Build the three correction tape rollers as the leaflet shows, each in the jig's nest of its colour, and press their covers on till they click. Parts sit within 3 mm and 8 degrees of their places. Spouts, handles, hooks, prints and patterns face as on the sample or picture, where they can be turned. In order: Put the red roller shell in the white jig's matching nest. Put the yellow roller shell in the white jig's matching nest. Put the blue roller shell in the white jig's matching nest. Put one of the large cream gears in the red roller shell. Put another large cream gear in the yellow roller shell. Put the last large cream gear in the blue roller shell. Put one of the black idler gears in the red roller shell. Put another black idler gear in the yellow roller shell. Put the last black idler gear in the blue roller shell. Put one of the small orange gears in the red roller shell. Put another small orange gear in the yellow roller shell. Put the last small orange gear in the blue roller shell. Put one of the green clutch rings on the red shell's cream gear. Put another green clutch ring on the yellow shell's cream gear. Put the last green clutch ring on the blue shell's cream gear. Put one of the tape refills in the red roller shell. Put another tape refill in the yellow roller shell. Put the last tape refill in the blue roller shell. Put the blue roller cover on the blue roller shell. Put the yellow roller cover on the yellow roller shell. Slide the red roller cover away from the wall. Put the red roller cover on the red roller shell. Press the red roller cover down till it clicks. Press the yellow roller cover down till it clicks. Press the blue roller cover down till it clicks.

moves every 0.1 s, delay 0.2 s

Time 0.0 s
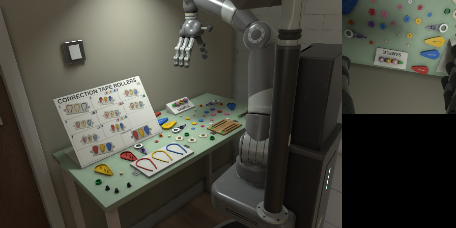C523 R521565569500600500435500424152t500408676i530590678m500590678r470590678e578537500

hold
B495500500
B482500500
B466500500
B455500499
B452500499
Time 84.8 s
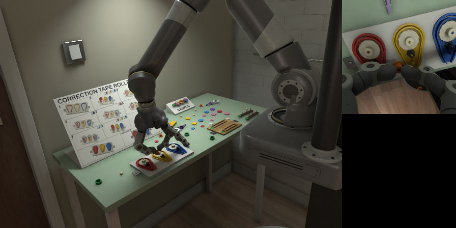C523 R475626462508600505587491548005t500484658i530606670m500513660r470608670e536485469

R496508492500498500500
hold
hold
hold
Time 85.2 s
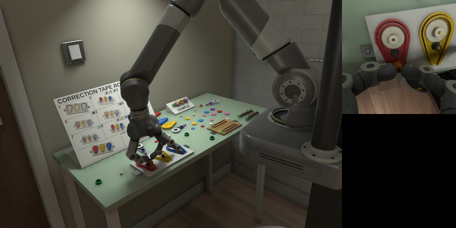C523 R472629456508600505585491552005t500484658i530606670m500513660r470608670e532488469

hold
R499501500
R499502500
R499503500
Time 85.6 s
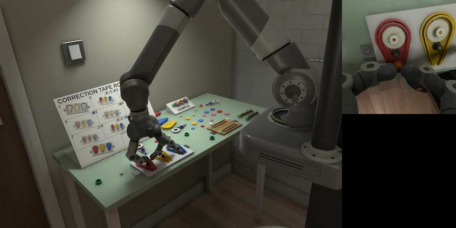C523 R472629456507600505585491552005t500484658i530606670m500513660r470608670e532488469

R500504500
R500506500
R500507500
R500507500
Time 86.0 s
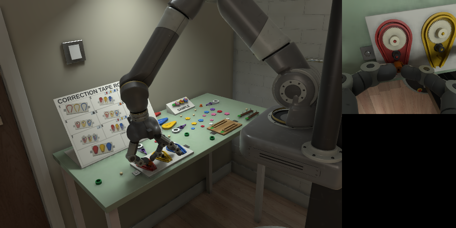C523 R471631456508600505585491552005t500484658i530606670m500513660r470608670e531489469

R500506500
hold
hold
hold
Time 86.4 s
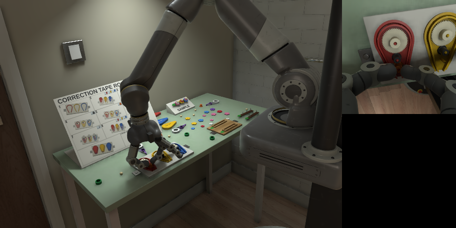C523 R471633456507600505585491552005t500484658i530606670m500513660r470608670e529490469

hold
Rt500502499m500498499
R500499500t500501500m500499500
R500498500t500499500m500501500
R500497500t500497500m500503500
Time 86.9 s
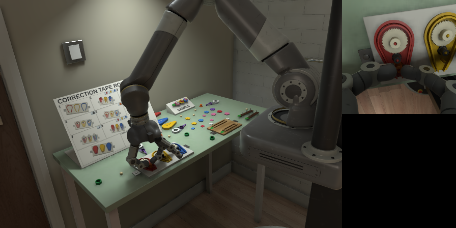C523 R471633456507600505585491552005t500484658i530606670m500513660r470608670e529490469

R501492500t500496500m500504500
R503486501500501500500i500508495m500504500r500507495
R510476505500505500500i500513492r500511492
R519472511500510500500i500514490r500513490
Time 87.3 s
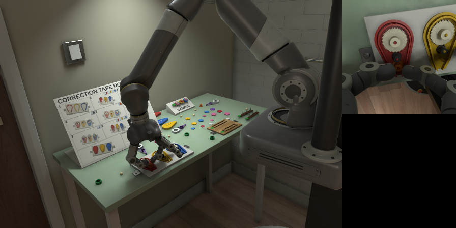C523 R472630456507600505585491552011t500482658i530606670m500516660r470608670e532488468

R529480523500513499500i500511492r500510492e531482503
R535493535500514499500e528487509
R532500544500514499500i500503497r500504497
R528500548500514499500i500505496
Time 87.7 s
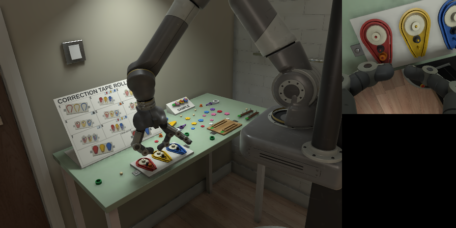C523 R481621463508600504592491538014t500480658i530619662m500517660r470622660e545480469

R525500550500514499500i500505496r500501499
R523500551500514499500i500505496
R522500551500514499500i500504496e513501516
R521500551500514499500r500503497e512503517
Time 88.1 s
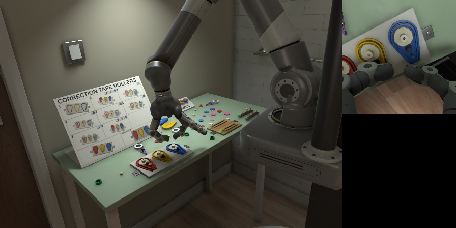C523 R494621484509600502598490517014t500480658i530622659m500517660r470623658e552478473

R521500552500514499500i500502498e511504517
R521500552501514499500i500504496e509504517
R520500552501514499500e508505517
R520500552500514499500e507507518
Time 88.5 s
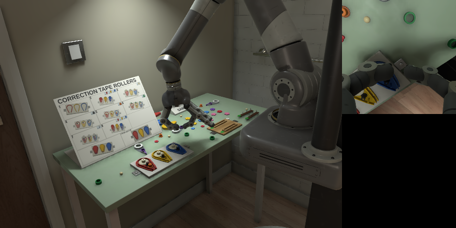C523 R504621507510599499599490496014t500480658i530622660m500517660r470622659e558480481

R520500552500514499500e507509519
R520500552501514500500i500503498e507510520
R519500552501514500500e506511520
R519500552500514499500e504513521
